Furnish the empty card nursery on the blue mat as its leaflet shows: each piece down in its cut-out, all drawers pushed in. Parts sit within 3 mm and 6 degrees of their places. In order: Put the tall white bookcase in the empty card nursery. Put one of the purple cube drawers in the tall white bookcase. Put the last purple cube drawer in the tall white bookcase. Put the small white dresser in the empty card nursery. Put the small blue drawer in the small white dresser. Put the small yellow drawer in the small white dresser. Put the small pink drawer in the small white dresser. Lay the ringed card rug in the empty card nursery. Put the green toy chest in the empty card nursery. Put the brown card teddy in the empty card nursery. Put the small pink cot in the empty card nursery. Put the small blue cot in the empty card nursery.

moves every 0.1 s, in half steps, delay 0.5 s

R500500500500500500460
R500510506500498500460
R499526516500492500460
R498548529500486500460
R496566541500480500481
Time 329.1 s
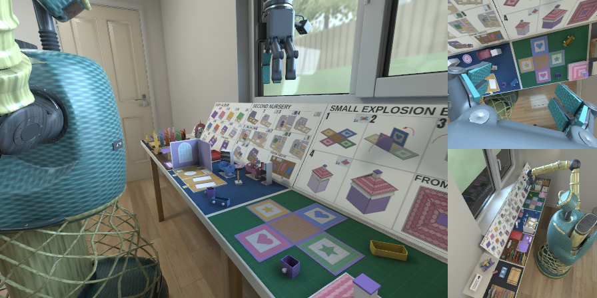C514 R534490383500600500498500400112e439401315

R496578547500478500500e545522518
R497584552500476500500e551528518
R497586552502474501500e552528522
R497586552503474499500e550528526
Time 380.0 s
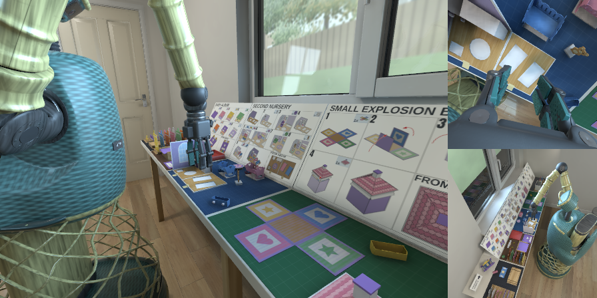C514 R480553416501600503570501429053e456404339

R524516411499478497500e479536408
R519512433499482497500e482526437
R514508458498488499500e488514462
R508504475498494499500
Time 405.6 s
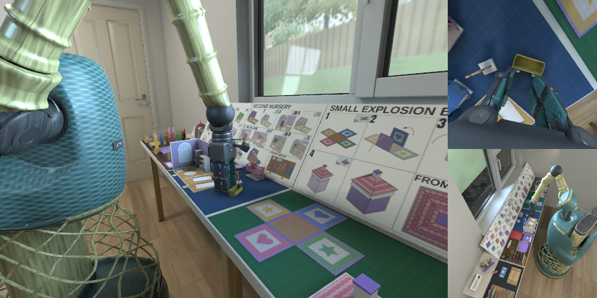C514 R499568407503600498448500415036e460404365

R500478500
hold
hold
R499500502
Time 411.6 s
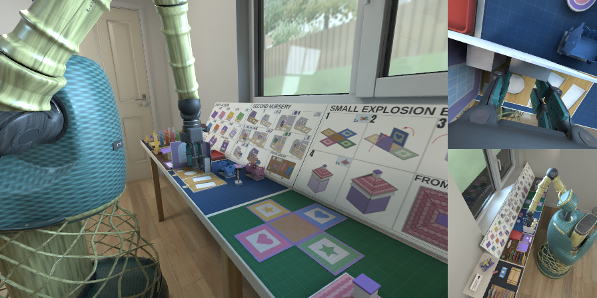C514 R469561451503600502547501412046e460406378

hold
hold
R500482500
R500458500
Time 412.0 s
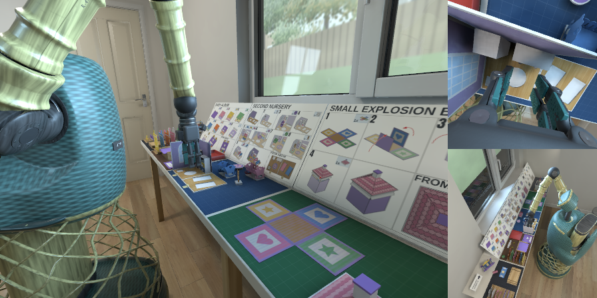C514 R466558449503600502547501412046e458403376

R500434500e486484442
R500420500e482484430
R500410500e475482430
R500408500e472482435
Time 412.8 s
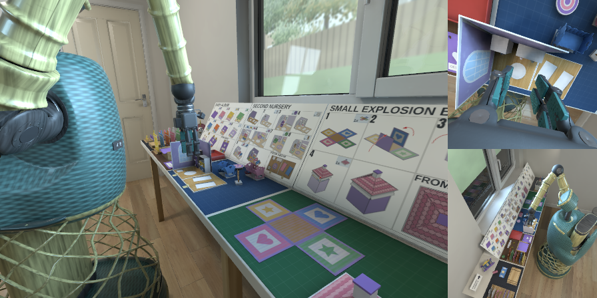C514 R466539449503600503547501412046e452399361

R500500500
hold
hold
hold
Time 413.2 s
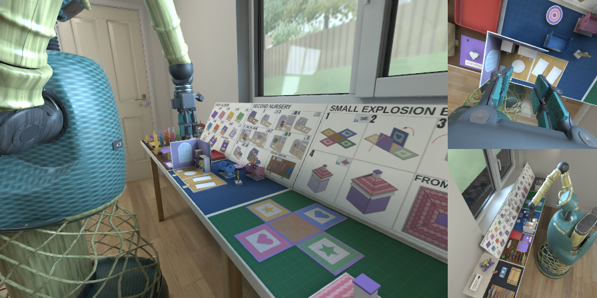C514 R466527449503600503547501412046e449397353

B500500502
B500500509
B500500520
R499500502 B500500530
B500500540
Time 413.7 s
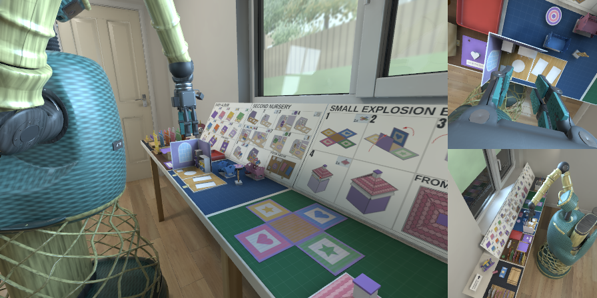C514 R466527449503600502547501412046e449397353

R499500502 B500500549
B500500556
B500500563
R499498502 B500500570
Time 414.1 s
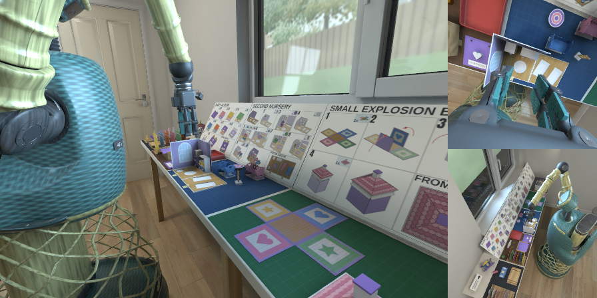C514 R465527453502600503550501414046e452397358

B500500574
R499500502500498500500 B500500577
B500500579
B500500580
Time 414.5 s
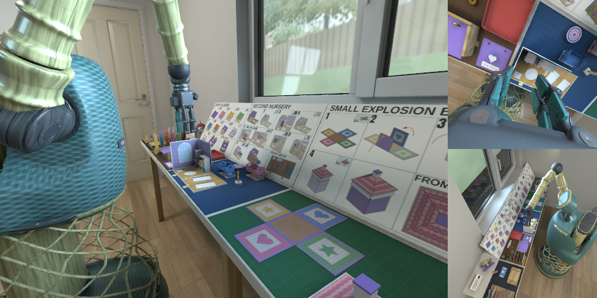C514 R457527471502600503565501424046e461397375

B500500579
B500500577
B500500573
B500500568
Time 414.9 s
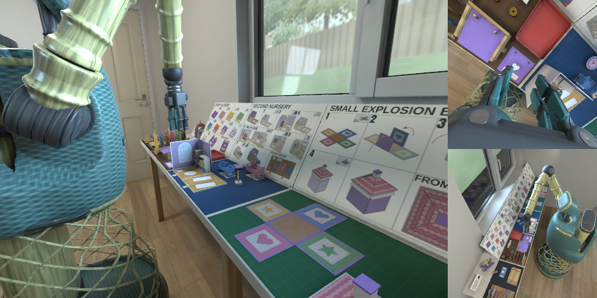C514 R445527490501600503580501439046e469397399

B500500561
B500500554
B500500546
R501500498 B500500537
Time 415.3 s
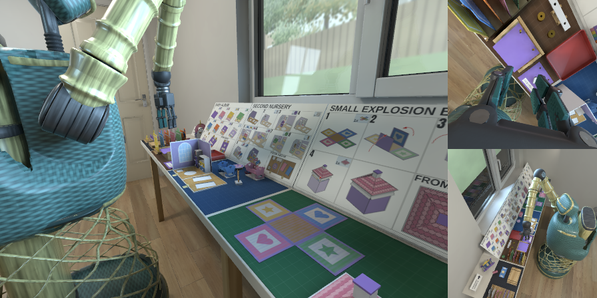C514 R426527508501600503592501460046e471397425

B500500527
B500500517
R503500499500502500500 B500500507
hold
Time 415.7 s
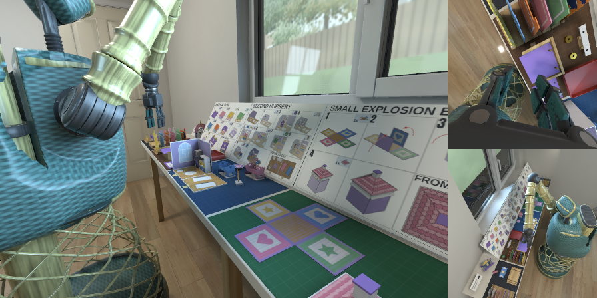C514 R409527519500600503597501477046e468397444

hold
hold
hold
R505500521500502500506
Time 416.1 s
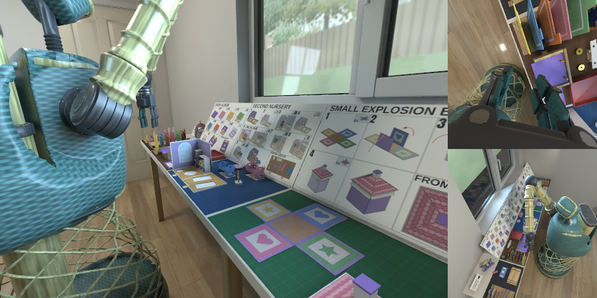C514 R402527522500600503599501484046e467397450

R513500543
R521502569498504499500e507522536
R527502588500506500500e507530547
R531502600500508500500e505532553
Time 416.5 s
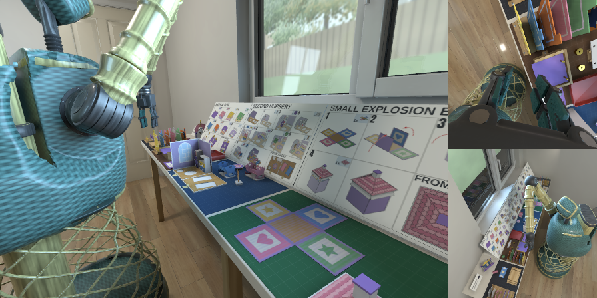C514 R402527522500600503599501483046e467397450

R532502604500508500500e502534556
R531502606501508498500e499536557
R531502608501508498500
R531502608502508501500
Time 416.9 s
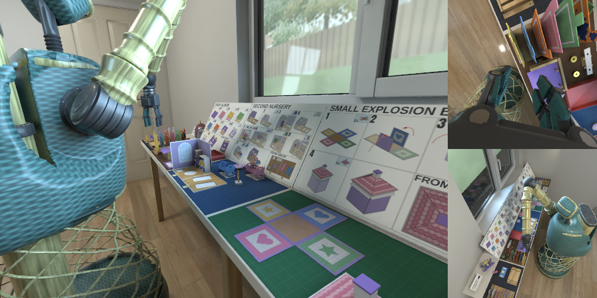C514 R407528536500600503598501480052e468401457

R531502606502506501500e496542556
R533500607501506498500e493544557
R533502607501508498500e488546559
R531502608503508499500e486548559
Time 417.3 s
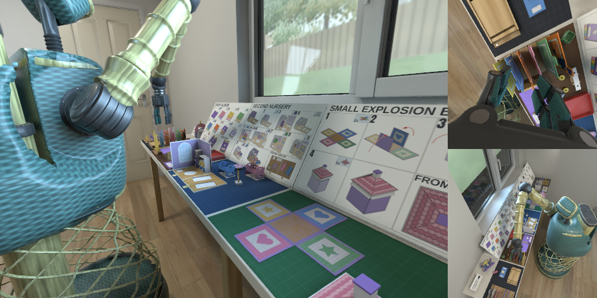C514 R414528559500600501596500474052e469409470

R531502606503508499500e484552560
R533502607501508498500e479556561
R533502607500508500500e475560561
R529510605502508501500e472566562
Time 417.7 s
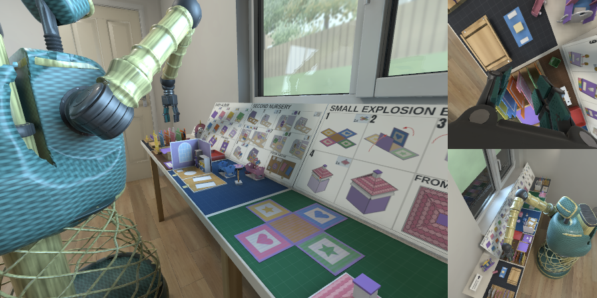C514 R421528582500600501595500468052e467419483

R527522598503506499500e470572562
R521554573503504499500e479572554
R514586545503504499500e489566543
R505602521e498558531
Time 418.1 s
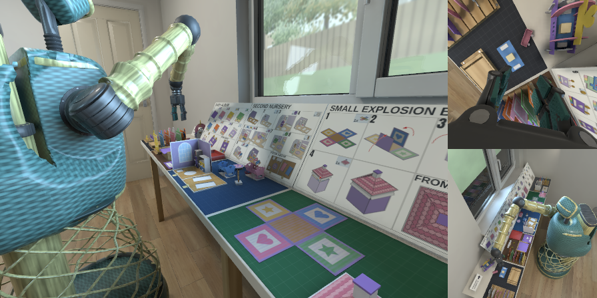C514 R428529605500600500593500463052e463432496

R500602506e501546522
R498578499e504534514
R498548499
R498526499
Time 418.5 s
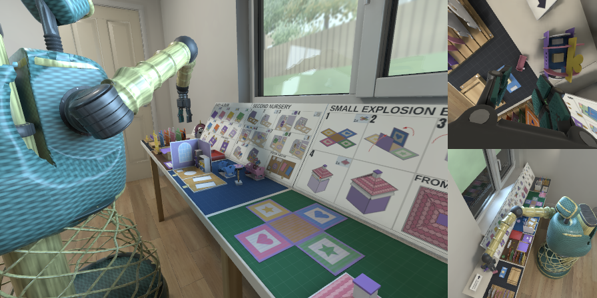C514 R434543621500600500591500459052e459448508

R501518498
hold
R500502500
hold
